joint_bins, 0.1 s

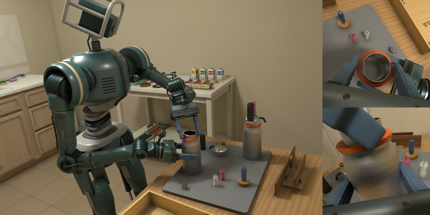R joints -7 5 -27 109 -157 21 -22, 461 9 103, 80 57 -16, 58 -82 0, 75. L joints 47 25 -55 118 -140 84 29, 456 5 182, 46 -40 -79, -66 -76 1, 64. Torso joints 476. Base. Camera 909 -864 631, -52 79 -32, 85 53 -9

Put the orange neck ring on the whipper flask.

128 128 128 128 128 128 128 152 128 128 128 128 128 128 128 193 128 128 128 128
